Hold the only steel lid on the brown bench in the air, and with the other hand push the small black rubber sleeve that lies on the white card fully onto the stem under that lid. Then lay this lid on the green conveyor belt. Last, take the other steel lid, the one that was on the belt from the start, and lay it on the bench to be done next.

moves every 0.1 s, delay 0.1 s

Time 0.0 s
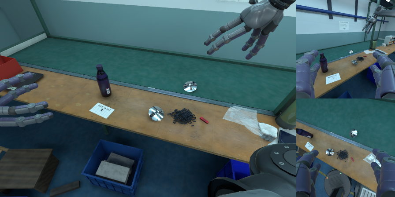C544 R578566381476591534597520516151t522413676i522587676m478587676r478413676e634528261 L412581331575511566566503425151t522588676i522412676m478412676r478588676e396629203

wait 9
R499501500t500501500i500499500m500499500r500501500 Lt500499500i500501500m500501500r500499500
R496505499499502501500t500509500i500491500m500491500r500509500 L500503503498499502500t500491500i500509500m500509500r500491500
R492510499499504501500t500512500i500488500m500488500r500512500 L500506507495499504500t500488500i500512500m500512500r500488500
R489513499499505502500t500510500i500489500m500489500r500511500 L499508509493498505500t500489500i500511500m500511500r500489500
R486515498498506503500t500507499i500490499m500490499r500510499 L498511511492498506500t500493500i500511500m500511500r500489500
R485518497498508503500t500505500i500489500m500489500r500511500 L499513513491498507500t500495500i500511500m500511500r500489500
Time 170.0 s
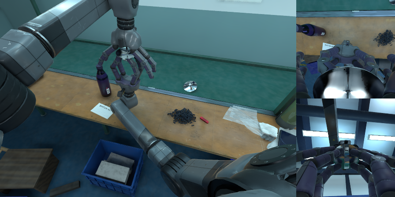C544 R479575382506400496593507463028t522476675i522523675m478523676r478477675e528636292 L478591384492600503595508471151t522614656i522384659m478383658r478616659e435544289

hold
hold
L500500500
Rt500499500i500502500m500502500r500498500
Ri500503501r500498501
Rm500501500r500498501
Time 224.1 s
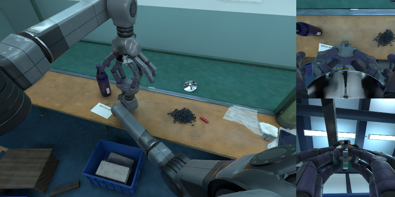C544 R479580382506400498593506463030t522474675i522524675m478526676r478475675e529636291 L478597384496600504596505471151t523615656i522387660m478383658r478616659e432545289

Rr500498503 L498526499499500501500
Rt500500501 L498527499493500503500i500496497
Ri500504503 L498526499491499503500t499499501i500496498m500497498
Rr500497503 L497526499493499503500i500496498
Ri500505503 L496525499499500501500i500497498m500496498
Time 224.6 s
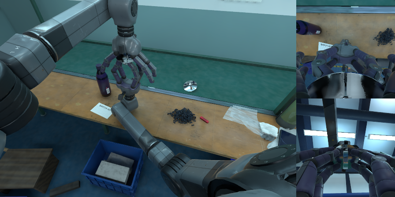C544 R479580383506400498593506463030t522474676i522524675m478526676r478475675e528636291 L478598383495600498596504471151t522615656i522382657m478385659r478616659e437545289

L497525499504500500500m500497498
Ri500506504 L496525499503500500500i500501500
hold
hold
Ri500507504r500496504 Lt500500499i500499499
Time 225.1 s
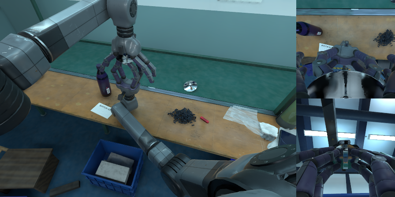C544 R479580382506400497593506463030t522475676i522524676m478526676r478475676e529636291 L478597383496600502596505471151t522614656i522384659m478383658r478616659e432545288

L497526499
Rr500495503 Lt501500499
Rr500495503
Ri500508503
Rm500498500r500494504 L497526500502500500500
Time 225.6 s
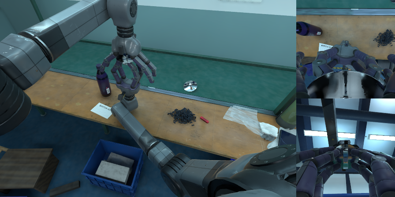C544 R479580382506400497593506463030t522475676i522524676m478526676r478476676e529636292 L478597383496600502596505471151t523614655i522384659m478383658r478616659e432545288

Rt500499501 L497526500507501499500
Ri500509504 L497526499504501499500t500500501
Rr500493503 L497526498496500501500m500500499
L498527499491499503500t499500501
L498527500490499504500m500499499
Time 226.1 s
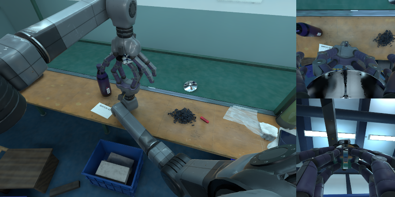C544 R479580382505400497593506463030t522475676i522524675m478526676r478476676e529636292 L478597383496600503596504471151t523615656i522384659m478385659r478616659e430545288

Ri500510504r500492503 L497526500495500503500m500497498
L496525500503500500500m500496498
Ri500511504 L496525499508500498500m500497498
Rt500499500 L496525499509501497500
Rr500492503 L498526499504500499500t500500499i500498498
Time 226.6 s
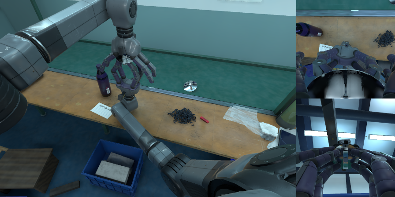C544 R478580382505400497593506463030t522475676i522524675m478526676r478475676e529636292 L478597384497600508596505471151t522615656i522384659m478383658r478616659e428545288

Rt500498500i500512504r500491503 L499527499496500502500
Rm500498500 L499527499491500503500
Rr500491504 L497526500490499504500t501500500
Ri500513505
L497525500503500500500i500496497m500500499
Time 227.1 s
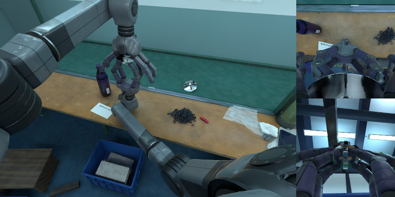C544 R479580383506400498593506463030t522474675i522524675m478526675r478475675e528636292 L478598383494600497596504471151t522615655i522385659m478383658r478616659e437545289

Ri500514505r500491505 L497525499508501498500
Rt500499501 L496525499509501498500m500499499r500501500
Ri500514505r500490505 L497526499504500499500m500497498
Ri500515505 L498527499496500502500m500496498
L498527499491500504500t499500501m500497498
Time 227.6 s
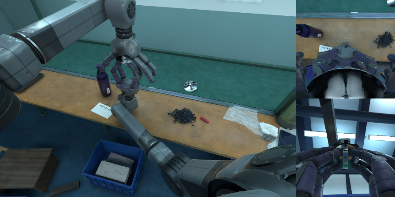C544 R479580382506400497593506463030t522475676i522524675m478526676r478475675e529636292 L478597383497600504596505471151t523615655i522384659m478384658r478618658e430545288

L498526500490499504500r500499501
Ri500516505r500489505 L497525500495499502500
Rt500499501m500498501 L496525499503500500500r500498500
R499477497 L496525499508501498500
Ri500516505r500488505 L496525499509501497500
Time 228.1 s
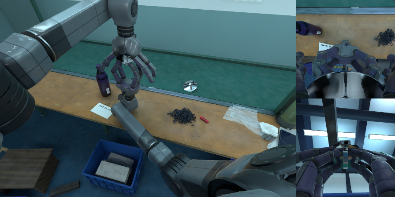C544 R478580382506400498593506463031t522474676i522524675m478526676r478476676e528636291 L478597383495600503596505471151t522615656i522384659m478383658r478616659e434545289

L498526499504500499500
Ri500517505 L498527499495499502500m500500499
Rm500498500r500488504 L498527500491500504500r500503498
L497527500490500504500t501499499m500499499
Rm500498500r500488503 L497526499495500502500r500504497
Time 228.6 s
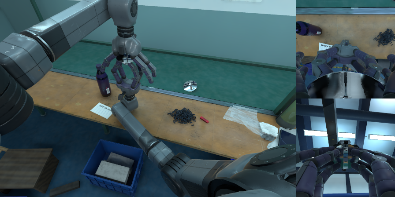C544 R479580383506400498593506463031t522474676i522525676m478525676r478475676e528636292 L478598383495600500595505471151t522615656i522384659m478386660r478614660e433545288

L497525499503500500500
L496525499507500498500m500497498
L497526499508500497500r500504497
Rr500488504 L498527500504500499500t500501500
Rt499498500 L498527499496500502500
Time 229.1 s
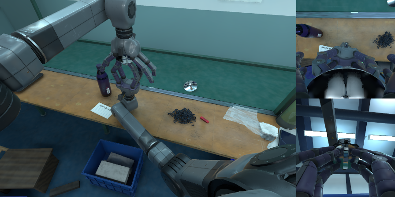C544 R478580382505400497593506463032t523475676i522526676m478525676r478474676e529636292 L478597384498600507596504471151t523614655i522384659m478384658r478616659e428545288

L498527499491500504500
Rm500499500 L497526500490500504500t499500501
L497526500495500502500
L496525500503500500500
Rr500490504 L496525499508500498500
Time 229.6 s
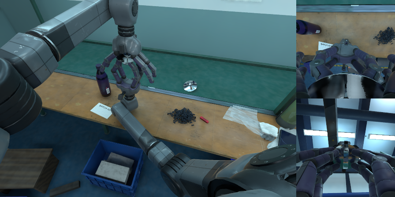C544 R479580383506400498593506463034t522473676i522526676m478525676r478473675e528636291 L478598383495600499595505471151t522615656i522384659m478383658r478616659e437545289

L496525499509500498500
L497526499504500499500m500499499r500503497
Rt501500501 L498527499496500502500i500499499
Ri500514505 L498528500491500504500r500504497
L498527500490499504500
